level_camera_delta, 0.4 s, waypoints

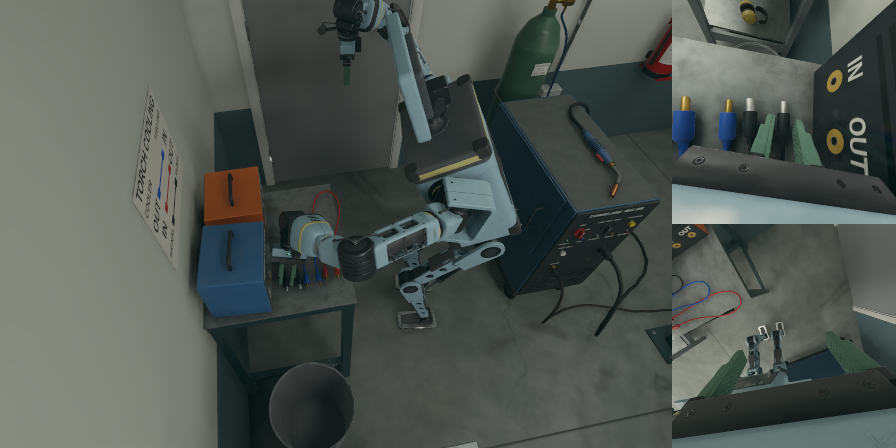R 32 814 1258, 0 100 0, 3 0 100, 110. L -173 1210 669, -14 81 -57, -99 -16 1, 25. Base. Camera 2049, -1 80 60, 100 1 0

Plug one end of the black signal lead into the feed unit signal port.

R500500500500500500500 L499501500500500500475 B500500500
